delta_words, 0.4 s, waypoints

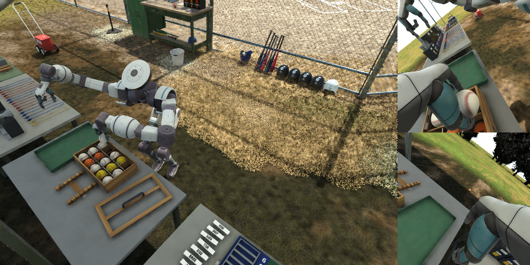R -1171 1015 1483, 1 100 -1, -49 0 -87, 50, tips 21 10 153, 21 106 155, 9 54 93. L -746 1197 1301, -1 100 -1, 85 0 -52, 43, tips 21 -14 153, 21 -101 154, 9 -55 78. Base. Camera 1355, -1 67 74, 100 1 0

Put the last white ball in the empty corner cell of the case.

R right 0 tipaway 0 open 1t500499500i500501500m499500500 L right 104 near 103 ccw 8 tipright 1 close 15t501488499i501512499m500500500
